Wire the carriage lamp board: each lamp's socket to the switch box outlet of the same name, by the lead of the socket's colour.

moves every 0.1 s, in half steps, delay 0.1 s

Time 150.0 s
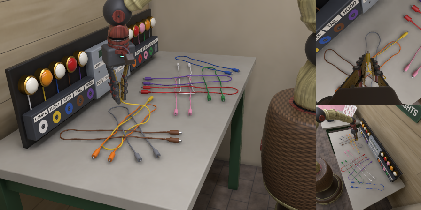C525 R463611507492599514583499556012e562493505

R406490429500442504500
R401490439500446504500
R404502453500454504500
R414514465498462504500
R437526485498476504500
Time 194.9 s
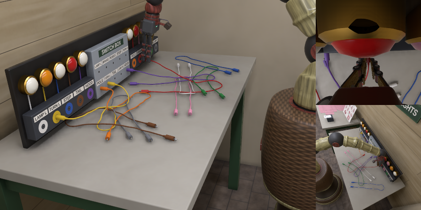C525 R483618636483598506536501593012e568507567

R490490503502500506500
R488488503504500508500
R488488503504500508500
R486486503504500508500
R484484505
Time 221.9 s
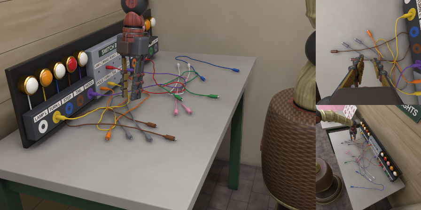C525 R476608504491598484411499546030e574487512

R555506449502418498500
R557510449502420498500
R559510447502420498500
R557510447502420500500
R557510447502420500500
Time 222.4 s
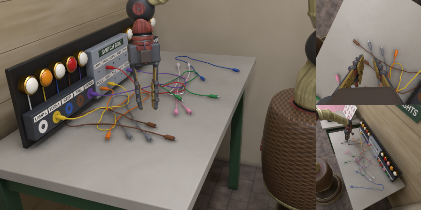C525 R490610490504599485403500476030e576486507

R559512447502420500500
R555512451502424500500
R550512457500432500500
R540508466500446500500
R529506474500460502500
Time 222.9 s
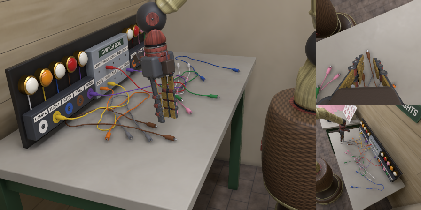C525 R503614477511599492438500421030e580485501

R519502485500476500500
R510500495
R504496500498498500500
hold
R502496502
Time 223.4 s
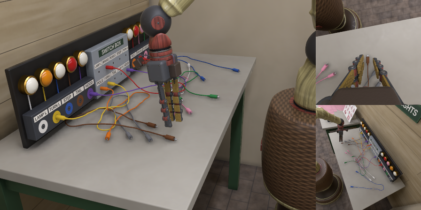C525 R506615474512599493451500413030e581485499

hold
hold
hold
R496512506500502500500
R489528511500504500500
R485548517500506500500
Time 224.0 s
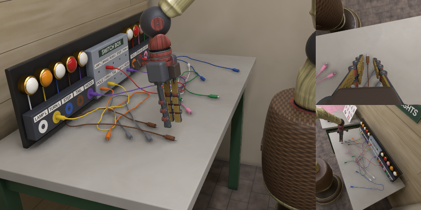C525 R505617475512599493450500413030e580485499

R483556517500506500500
R489552511500506502500
R498538504
R504518502
Re480500495
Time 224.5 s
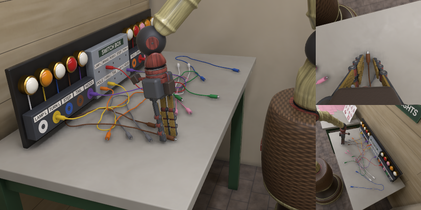C525 R502629477512599492446500416030e572491499

R502502500
R502502500500500500477
hold
hold
hold
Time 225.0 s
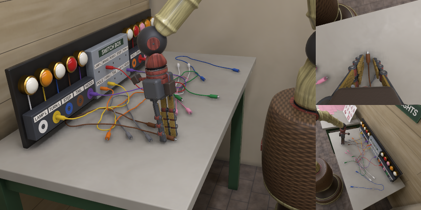C525 R502629477511599493446500416030e571491498

hold
hold
hold
hold
hold
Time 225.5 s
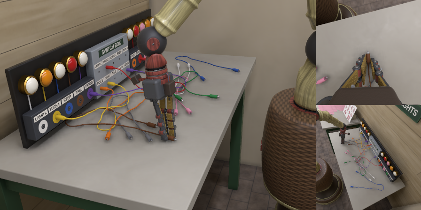C525 R502630477511599493446500416013e571491498

hold
hold
hold
R502482502
R502460506498504500500
R495434524500520500500
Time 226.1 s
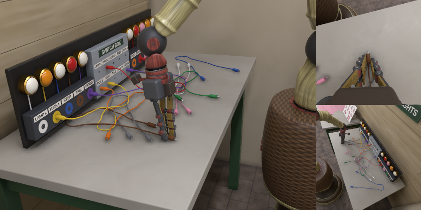C525 R502629477511599493446500416012e572491498

R485424547500540500500
R476430571500560500500
R469446584498572500500
R469458590500578498500
R469462590500580498500
